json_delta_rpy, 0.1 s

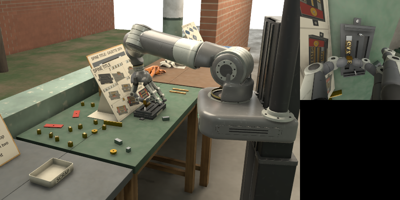R 425 -540 859, -20 6 -98, -94 29 20, 11, tips 0 -19 157, 30 100 175, 0 15 160, -30 103 173. Base. Camera 214 1041 1462, 11 -93 -35, -99 -12 0

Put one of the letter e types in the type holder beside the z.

{"arm": {"position": {"x": -0.3, "y": 0.6, "z": -4.2}, "rotation": {"roll": 0.4, "pitch": 0.2, "yaw": 0.0}, "grip": 0.00}}
